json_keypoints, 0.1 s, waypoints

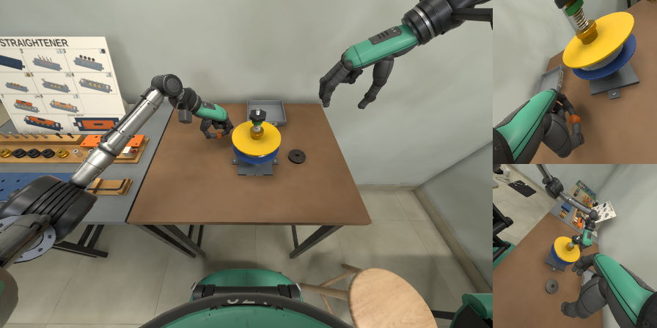R 482 -219 1048, 0 1 -100, 17 99 0, 63, tips 15 8 125, 24 85 125, 7 85 125, -10 40 66, -21 39 59. L 569 95 854, 0 1 -100, -39 92 1, 5, tips 18 -32 106, 18 -60 108, 7 -45 62, -10 -42 56, -22 -42 51. Base. Head 0 45. Camera 142 0 1269, 60 0 -80, 0 -100 0
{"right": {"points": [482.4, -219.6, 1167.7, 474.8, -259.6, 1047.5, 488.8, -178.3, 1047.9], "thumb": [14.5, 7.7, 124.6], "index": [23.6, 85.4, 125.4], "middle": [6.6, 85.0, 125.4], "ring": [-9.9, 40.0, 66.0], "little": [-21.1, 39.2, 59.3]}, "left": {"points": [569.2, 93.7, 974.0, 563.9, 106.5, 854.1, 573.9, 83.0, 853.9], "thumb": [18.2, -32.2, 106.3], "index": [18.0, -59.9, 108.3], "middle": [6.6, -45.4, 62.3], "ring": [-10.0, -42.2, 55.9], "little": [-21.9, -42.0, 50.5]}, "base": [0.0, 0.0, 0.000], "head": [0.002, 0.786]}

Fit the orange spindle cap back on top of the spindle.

{"right": {"points": [482.5, -219.3, 1167.7, 474.8, -259.5, 1047.6, 488.9, -178.0, 1047.8], "thumb": [14.6, 7.8, 124.6], "index": [23.8, 86.1, 125.3], "middle": [6.6, 84.9, 125.4], "ring": [-10.0, 40.0, 65.5], "little": [-21.6, 39.1, 59.3]}, "left": {"points": [569.7, 94.4, 1026.9, 565.4, 103.7, 907.0, 573.1, 85.3, 906.9], "thumb": [18.5, -37.6, 103.8], "index": [20.1, -52.1, 104.6], "middle": [6.7, -44.7, 63.2], "ring": [-9.5, -41.0, 57.0], "little": [-20.8, -40.2, 51.8]}, "base": [-0.1, 0.1, 0.001], "head": [-0.001, 0.773]}
